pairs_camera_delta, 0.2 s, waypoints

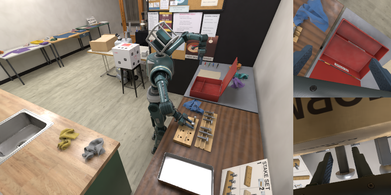R 395 242 1203, 83 55 -11, 46 -56 68, 38. L 511 -354 1355, 7 79 61, 14 -61 78, 110. Base. Camera 1005, -7 -79 -61

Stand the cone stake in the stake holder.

R: position x=-5 y=-4 z=+1 rotation rx=-0.4 ry=-0.3 rz=+0.5 | L: position x=+0 y=+0 z=+0
